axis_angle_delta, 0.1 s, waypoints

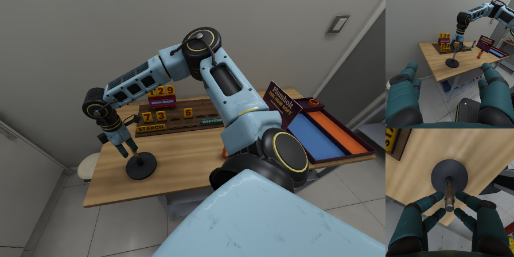R 486 -163 974, 0 -1 -100, -99 14 0, 20, tips 18 -18 131, 19 18 131, -19 16 130, -19 -16 130. L 454 262 1114, 19 -95 -26, -95 -24 18, 112, tips 19 66 131, 19 -66 131, -19 -66 131, -19 66 131. Base. Head -54 47. Camera 100 -63 1427, 40 -55 -73, -81 -59 0

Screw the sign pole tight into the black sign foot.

right position: -0.8 -0.1 0.0; rotation: 0.01 0.01 1.00 27.1; gripper: 2.0; thumb: 0.0 0.0 0.0; index: 0.0 0.0 0.0; middle: 0.0 0.2 0.1; ring: 0.0 -0.1 0.1
left position: 0.0 0.0 0.0; rotation: 0.57 -0.78 0.27 0.1
base: 0.0 0.0 0.0
head: 0.9 0.0
